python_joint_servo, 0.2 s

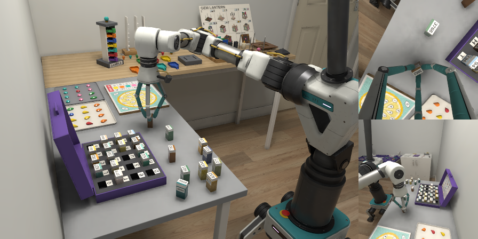R joints 132 74 -93 119 103 -102 46, 570 -385 45, 0 0 -100, 100 1 0, 21, tips 0 -17 199, 14 8 199, -14 9 199. Torso joints 108. Base. Camera 947 534 594, -42 -76 -49, -88 47 3
arm.servo_j([2.305, 1.286, -1.625, 2.071, 1.802, -1.785, 0.795])
arm.gripper.move(0.021)
arm.move_thumb(0.000, -0.017, 0.199)
arm.move_index(0.014, 0.008, 0.199)
arm.move_middle(-0.014, 0.009, 0.199)
torso.move(0.108)
base.move(0.000, 0.000, 0.000)

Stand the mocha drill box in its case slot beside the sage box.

arm.servo_j([2.349, 1.267, -1.626, 2.047, 1.836, -1.818, 0.796])
arm.gripper.move(0.004)
arm.move_thumb(0.000, -0.009, 0.196)
arm.move_index(0.004, 0.003, 0.195)
arm.move_middle(-0.004, 0.002, 0.195)
torso.move(0.110)
